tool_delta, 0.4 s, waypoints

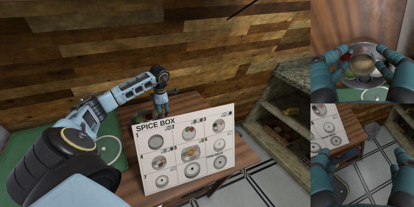R 416 340 51, 12 67 73, 99 -4 -13, 112, tips 19 -66 131, 19 66 131, -19 66 131, -19 -66 131. L 29 511 506, 5 100 1, 25 0 -97, 49, tips 19 33 131, 19 -32 131, -19 -33 131, -19 34 132. Base. Head 45 42. Camera 636, 0 67 74, 100 0 0

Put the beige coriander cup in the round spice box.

R500500500500500500500r500500500 L497498574500500500501t500500500i500500500m500522494r500476494 B500500500
